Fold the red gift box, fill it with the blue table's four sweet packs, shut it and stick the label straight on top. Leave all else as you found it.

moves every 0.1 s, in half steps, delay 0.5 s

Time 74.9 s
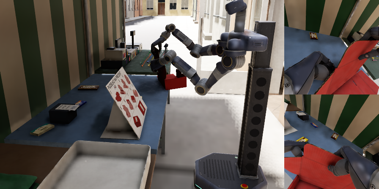C518 R532581755501597474400500494000t513539624i520551624m504552625r486552622l471553610e616579788 L531601735516557581599492486000t514458624i521449626m504450625r488449622l472447609e605620665

R499494497501500503500t505529486i498488494 L467496478496508505500t501510499m500496500r500496499l501495500
Ri499485494r502492496 L466496475496508505500t501507499
R501496498 L468498476498508506500t501504500
R501496498 L467498478499508504500t500498501
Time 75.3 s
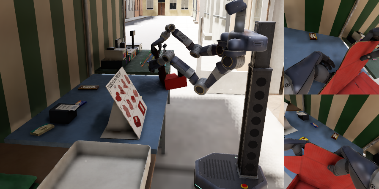C518 R531582755502597474400501494000t514539624i523552625m504552625r486551622l472552610e616579787 L527601733518558579598493483030t514475625i522431626m504430626r487430623l471429610e601618665

R501496498500500500500 L467498478499508504500t500495501
R501498498500498500500 L468496476498508506500t500495501
R499498497 L469498479496506505500t500497500
Rt501527487i495484492l500499500 L473498480497506503500
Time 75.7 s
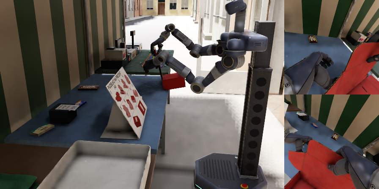C518 R531581755501597474400500494000t516542624i523555626m503552625r487549621l473549608e615579787 L520601729521561577597496477049t515488623i521424625m504424625r487424622l473421610e595615663

R501496498 L480498484499506504500
Ri497483491 L489496490
Ri500480490m501495497l499502501 L498498495
hold
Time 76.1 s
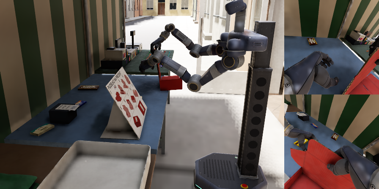C518 R530581755502596474400500493000t517541624i524554626m503552625r487549621l474548608e615579787 L512600724524563574595499470045t516484625i521424625m504424625r487424622l473421610e589611661

hold
hold
Rt501527487i498481492m500494498l500499500
R501500496
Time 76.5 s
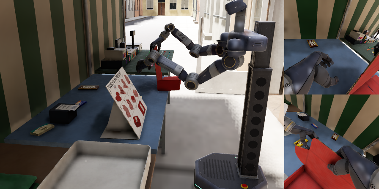C518 R530580755501597474400500493000t516542624i519555625m503552625r487547620l473548608e615579787 L509600722525564573595501468044t516483624i521424625m504424625r487424622l473421610e586609660

R501500496t501527487i500480491
Rt501527487i503479490m501495497r501496498l500501500
hold
hold
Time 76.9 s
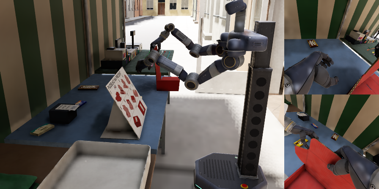C518 R530580755501597474400500493000t517542624i522555625m504552625r487547620l473550609e615579787 L509600722524564573595501468044t516483624i521424625m504424625r487424622l473421610e586609660

R492498497t499527487i499481491 L494498494500496500500
R484496498 L485498488500492500500
R479496499 L482500485500492500500
R483498500 L486500485500492500500
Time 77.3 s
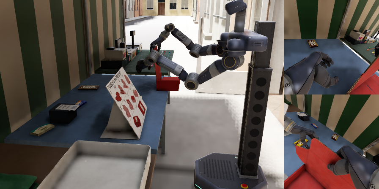C518 R530580755501597474400500493000t517541624i520554625m503551625r488547620l473549609e615579787 L509600722524564573595501468044t516483624i521424625m504424625r487424622l473421610e586609660

R492504499 L496498486500492500500
R503508499 L507498486500492500500
R511512498t498528487m501495497r501497499l500499500 L516500484500492500500
R516514497e511508506 L521500482500492500500
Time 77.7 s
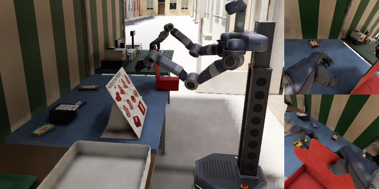C518 R527580756502597474400500493000t517541624i521554625m503551625r488547620l473550609e613577786 L506600721522564573596500471044t516483624i521424625m504424625r487424622l473421610e585608660

R517516495501498498500e513508507 L521500482500492500500
R514518496t497527486m500494497 L519500483500492500500
R510520497 L512502489
L504500495500498500500
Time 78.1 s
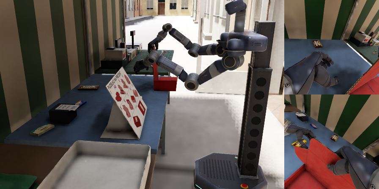C518 R526580756501597474400499493000t517541624i521554625m503551625r488547620l473550609e612578786 L506600718517564574597500477044t516483624i521424625m504424625r487424622l473421610e587611659

Rt502531484i498482492m501493497r500498499l500501500
hold
hold
Rt498532483i491485493m501495497
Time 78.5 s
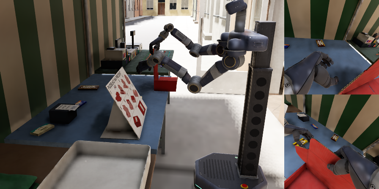C518 R528580755500597474400498492000t517542624i521554625m503551624r488547621l473549609e614578787 L510600714513564575599501483044t516483624i521424625m504424625r487424622l473421610e591615659

hold
Rt498531484i494483492m501494496r501498499l500499500 L497498497
Rt499528485i498480490m502491495r501496498
hold
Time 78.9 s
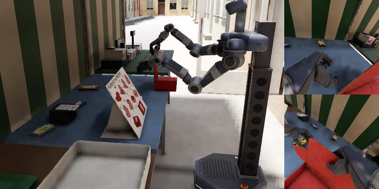C518 R529581756500597474400498493000t523541624i529553625m503549624r488546620l473550609e615578787 L510601714512565575599500484044t516483624i521424625m504424625r487424622l473421610e591615659

Rt497528485i494482491m501492496r501497499
L501500496
R502516494
R502520494t498527486i499480491l500501500
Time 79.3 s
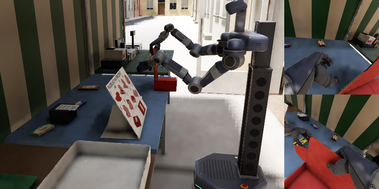C518 R529581756501597474400498492000t522543623i525555626m503551624r488548621l472549609e615579787 L509600714512565575599500484044t516483624i521424625m504424625r487424622l473421610e591615659

L508500496
R504520495t499529485i501481492m500492497r500497499 L520498490
L532498486500498500500
L541498487502496501500
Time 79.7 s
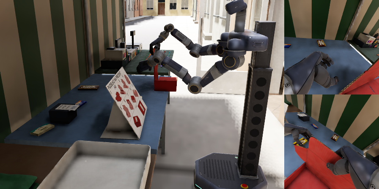C518 R529581756501597474400498492000t521544623i521555625m505552624r488548621l473549609e615579787 L510601714512565575599500484044t516483624i521424625m504424625r487424622l473421610e591615659

L546500497501496498500
L547500510
L543500522500500500500
L535500527500502500500
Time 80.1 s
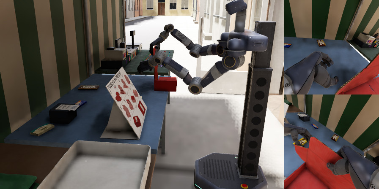C518 R529581756500597474400498491000t521544623i516555625m504552625r488549621l473550609e615579787 L513600713512565575599501484044t516483624i521424625m504424625r487424622l473421610e593617658

L526500524500504500500
L512500513
Lt501503501
hold
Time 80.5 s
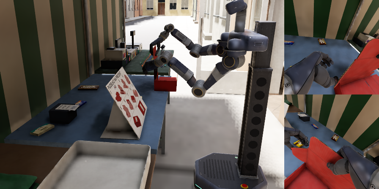C518 R529581756500597474400498491000t521544623i516555625m504552625r487549621l472550609e615579787 L523600714510564576599501487042t514481624i521424625m504424625r487424622l473421610e600622658

Lt502504501
R504520495501504496500 L504502508500502500500
R510520495501508496500 L512502519500508500500
R512520496499508496500 L518500532500512500500t501504500
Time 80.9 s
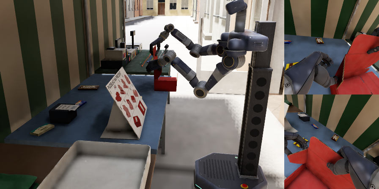C518 R529581756500597474400498491000t521544623i516555625m504552625r487549621l472550609e615579787 L526600717511564576599501485042t514481624i521424625m504424625r487424622l473421610e601622659

L520498539500514500500e503490516
L514498543500514500500
L507500541500514500500
L500500530500510500500t502501500
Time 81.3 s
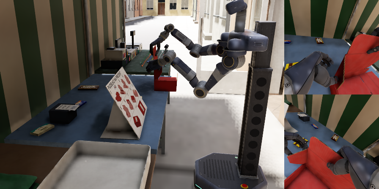C518 R529581755500597475400498493000t521544623i516555625m504553625r487549622l472550609e615579787 L527600718512564576599501483043t515482625i521424625m504424625r487424622l473421610e601622659

L500500513
Lt503500500
Lt503499500
hold
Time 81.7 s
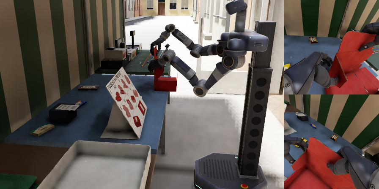C518 R530581755499597474400498495000t521544623i516555625m504553625r487549622l472550609e616579787 L531600726521564574596500473046t514485625i521424625m504424625r487424622l473421610e600619662

R494520498499506496500 L497500503503498499500t501500500i500505500m500505500r500505500l500503500
R478518501499514496500 L490500509504496495500
R476516502501514496500 L486502516505494493500i500500499m500505500r500505500l500503500
R487516502 L487504519505492493500t501494500i500503500m500501500r500504500l500506500
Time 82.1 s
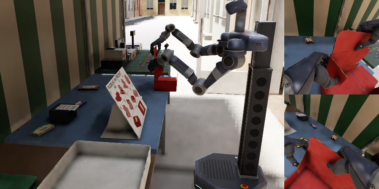C518 R530581755499597474400498495000t521544623i516555625m504553625r487549622l472550609e616579787 L531600729523565573595500470046t515485624i521424625m504424625r487424622l473421610e600619663

R498514499 L487502519505492493500t501480497i500510499m500503499
R503514499499504497500t499528485m501491495r501494497l501498499 L486500516503492492500t501488498i500506499m500501499r500502500
L485500514505492493500t500494499i500504499m500503499r500504500l500504500
L485502514505492493500t501497500i500501500m500503500r500505500l500505500
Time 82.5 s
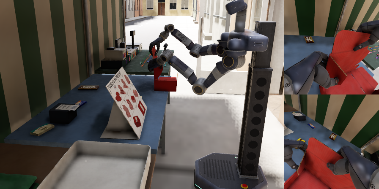C518 R526581756498597475400498500000t521544623i516555625m504553625r487550622l472550609e614578786 L528600732523562575596498473043t515485624i521426625m504429625r487429622l473425610e600618664

L488500511504494495500i500502500
Lt501495499i500502500m500502500
L500500500500498500500t501493499i500503500m500503500r500502500l500502500
Lt501492499i500504500m500503500r500502500l500502500
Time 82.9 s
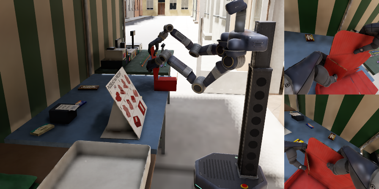C518 R526581756498597474400498501000t521544623i516555625m504553625r487550622l472550609e613578786 L525601736522558578597493478028t514475623i521433624m504431624r487433622l472431610e599616665

Lt502491499i500504500m500503500r500502500l500502500
R501500498500500500500 Lt502490498i500505499m500504499r500503500l500503500
Lt502490498i500505499m500504500r500503500l500504500
Lt501491498i500505499m500504500r500503500l500504500
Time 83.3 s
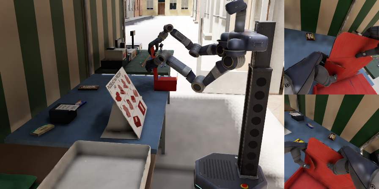C518 R526581756498597474400498501000t521544623i516555625m504553625r487550622l472550609e613578786 L524601737521557579598491480023t514473623i521435624m504434624r487437622l472434610e599615666

Lt501493498i500507498m500504499r500503499
Lt501492498i499508498m500504499r500503499l501503499
Lt501490497i499509498m500504499r500503499l501503499
R501498498501500503500 L505498498t501489496i499509497
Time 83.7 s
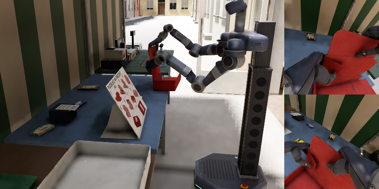C518 R525581756499597474400498500000t521546623i516556626m504552625r488546620l473549608e613578786 L524601737521557579598491480010t516464622i521440624m504439624r487440622l472438610e599615666

R504496495501496504500i503479491 L508498496501494504500t501486495i500510497m500504499l500501500
R508494494501490509500 L510496495501488509500t501485495i500511496m500505499
R511494493502486513500 L515494495502484513500t502484494i500512496r501502499
R512494491502482513500 L517494495501482515500t502482493i499512496m501506498l501501500
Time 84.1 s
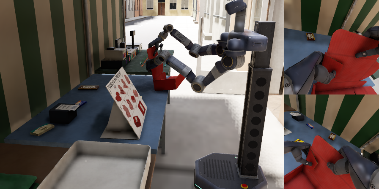C518 R526581756498597474400498500000t521546623i516556626m504552625r488546620l473548608e613578786 L524601737521557579598492480006t515462622i520442624m504442624r487442621l472441609e599615666

R512496491502482513500 L518496496501482515500t502480492i499513495l501502500
R512498491501484515500t495527485i496478489m500494497 L516498497502484513500t502478491i499514495m500506498
R510502495500486513500 L515502499502486511500t503477490m500507497
R508504494501488509500 L513504498501488509500t503476490i500515494l500502499
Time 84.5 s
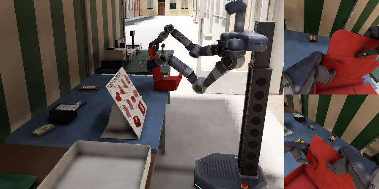C518 R526581756494597475401492493000t524545623i523556626m505552625r487547620l473548608e615581787 L525600736511557581599498488005t515463623i521443624m504443625r487442621l472441609e603618665

R506506496501494504500 L509506499500494506500t503475489i500517493m501508497
R503506497 L504506499t503474488
R501510496t496526486r501497499 Lt503473487i498518492m500509496
R501512496
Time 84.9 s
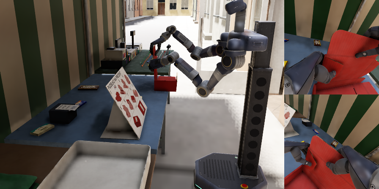C518 R528580755487596475404482481000t523545623i520556626m504551624r488546620l473548608e618586787 L528600735496557582600508500004t515462623i520443625m504443625r488443621l472442610e610623663

Lt503472487i500519492
hold
hold
hold
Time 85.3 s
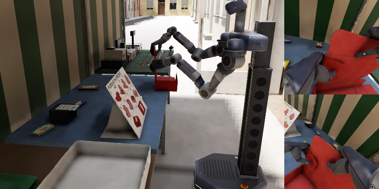C518 R529581755485596474405479478000t523546623i520556626m504552625r488546620l473548608e619588787 L528601735492556582599511503003t515462623i520443625m504444625r488443621l473443609e612625662

R502508494501504498500 L501500504500504500500
R504504495501508498500 L501500504500508500500
R508504496501512498500r501496498 L498500506500510500500
R508506496501514498500 L498500506500512500500t500471486i493519491
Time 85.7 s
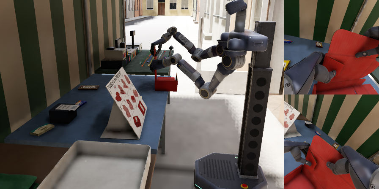C518 R529581755485595474405479478000t523546623i520556626m504551624r488546620l473548608e619588787 L528601735492557582599510503003t518462623i526444625m503444625r488443621l473443609e612625662

R506508496e509504503 L501500504m501509496r500500501l501500500
R504512495e506502502
R501512496499502497500 Lr500503499
hold
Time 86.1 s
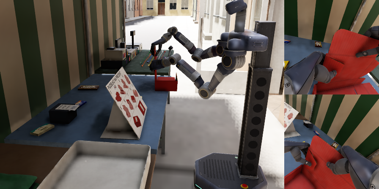C518 R530581755484596475404479482000t523545623i520556626m504552625r488547621l473548608e620588787 L528601735496557582599510498003t518463623i526445625m504445625r488444621l473443609e610625662

Li493520490r500503499l499500500
hold
Rt495525486i500477489m500494497r501495497 L501500498500500500500
Li500519491m501509495l500501500
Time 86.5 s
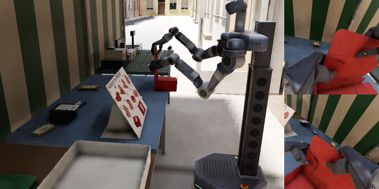C518 R530581755483595476403479485000t523546623i520556626m504552625r488547621l473548608e621588788 L528601735498557582599510495003t518463623i527445625m504445625r488444621l474443609e609624662

hold
Rt495525487i501478490
L501500498500500500500
hold
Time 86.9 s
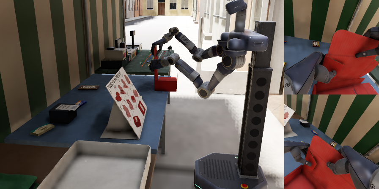C518 R530581755483595475403479485000t523546623i519556626m504552625r488547621l473548608e621588788 L528601736499556583599510495003t515462623i519444625m504444625r488444621l473443609e609624662

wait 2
Lt501473487l499501500
Lt500486495i502509497m500504498r500501500
Lt500501500i500499500m500499500r500499500l501500500
Lt500502500i499498500m500498500r500498500l500498500
Lt500502500i499498500m500498500r500497500l501497500
Lt500503500i499497500m500497500r500496500l500495500
Lt500509500i500492500m500492500r500491500l500490500
Lt500519500i501486500m500484500r500485500l500484500
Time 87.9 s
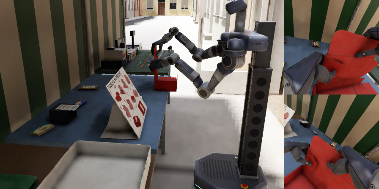C518 R530581755483595475403479485000t522545623i519556626m504552625r488547620l473548608e621588788 L528601736499556583599510495004t515463623i517444625m504444625r488444622l472443609e609624662

Lt500522500i501485500m500488500r500488500
Lt500518499i503489500m500491499r500489500l500489500
Lt500511500m500495500
L501498498t500505500i503498500m500496500
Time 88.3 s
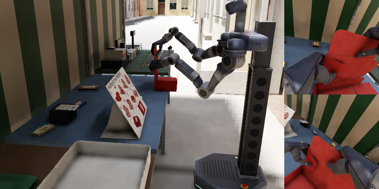C518 R530581755483595475403479485000t522545623i519556626m504552625r488547620l473548608e621588788 L528601736499557582599510495015t515469624i516439625m504439625r488438622l473437609e609624662

Lt500500501i502499500
Rm501494498r501494497 Lt500497500
Lt500495500
Lt501494500
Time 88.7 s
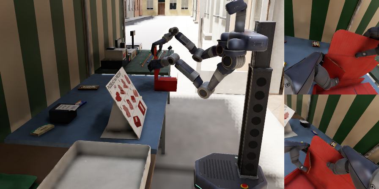C518 R530581755483595475403479485000t522545623i519556626m504552625r488547620l473548608e621588788 L528601736499557582599510495052t515491623i519424625m504425625r488424622l473422609e609624662

Lt501493500
Lt501493501
Rt494524487r502493496 Lt500493501
hold
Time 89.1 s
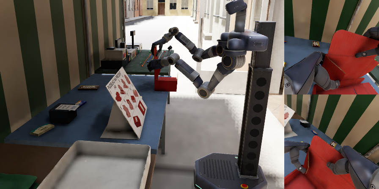C518 R530581755483595475403479485000t522545623i519556626m504552625r488547620l473548608e621588788 L528601736499557582599510495055t515492624i521422625m504422625r488422622l473420609e609624662

Lt500495500
Rr500495497 L499500496498506495500
L503500492494514487500
L504500489493518483500
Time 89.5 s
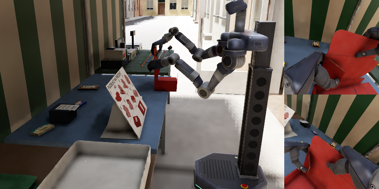C518 R530581755483595475403479485000t522545623i519556626m504552625r488547620l473548608e621588788 L528601736499557582599510495050t515487624i521422625m504422625r488422622l473420609e609624662

L505498485494520481500
Rr501494496 L509494480493522491500
L516490472490524505500t500499499
L515488458492520510500
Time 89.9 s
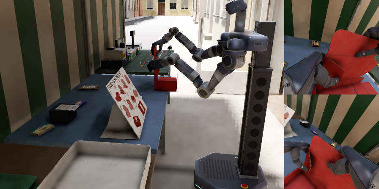C518 R530581755483595475403479485000t522545622i519556626m504552625r488547620l473548608e621588788 L529601735505558581599505490046t515483625i521422625m504422625r488422622l473420609e607622663

L505486444t500502500
L493486436495502502500
L483484433488500504500i500504500
L484486450488500504500
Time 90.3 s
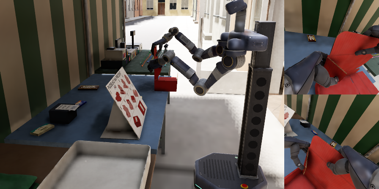C518 R530581755483595475403479485000t522545622i519556626m504552625r488547620l473548608e621588788 L531600732521561576597497476045t515483625i521422625m504422625r488422622l473420609e601619663

L493492478i500501500
hold
hold
hold
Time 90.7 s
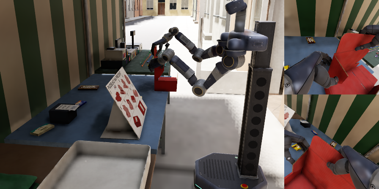C518 R530581755483595475403479485000t522545622i519556626m504552625r488547620l473548608e621588788 L531598720522566571595500470048t515484624i521421625m504422625r488422622l473420609e597619659

L501500498
hold
L500502500
hold
